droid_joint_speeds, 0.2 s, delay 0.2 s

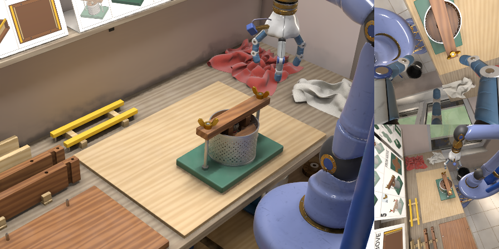R joints 15 -11 -6 106 -1 86 34, 331 -112 305, -1 1 -100, 58 -82 -1, 100, tips 0 -58 147, 50 29 146, -50 29 147. Torso joints 430. Base. Camera -342 1075 1020, 52 -64 -56, -76 -65 3

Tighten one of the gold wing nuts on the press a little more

done
